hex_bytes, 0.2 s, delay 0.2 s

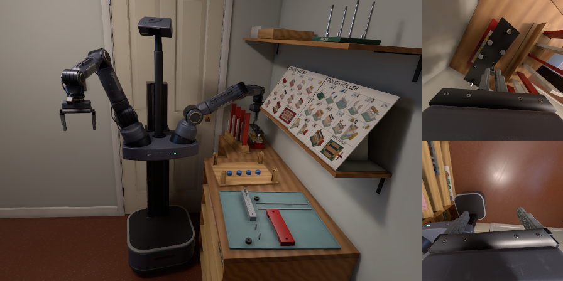R -570 422 1125, 0 100 0, -96 0 -29, 110. L 376 571 1931, 0 100 0, -80 0 -60, 12. Base. Camera 772, 2 37 93, 100 -7 0

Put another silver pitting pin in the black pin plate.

8008008008008008000007FB7FE806800800800F00800800800
